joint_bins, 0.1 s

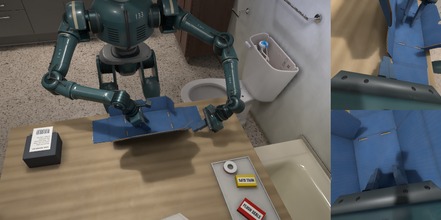R joints 66 24 -76 88 -98 67 -31, 479 22 18, 1 49 -87, 100 -1 1, 35. L joints 85 40 -109 53 -32 73 -95, 562 225 34, -9 -71 -70, -100 5 7, 0. Torso joints 351. Base. Camera 1167 -98 924, -63 19 -75, 24 97 4

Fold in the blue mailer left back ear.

128 128 128 128 128 128 128 84 128 132 129 141 128 120 132 1 128 128 128 128
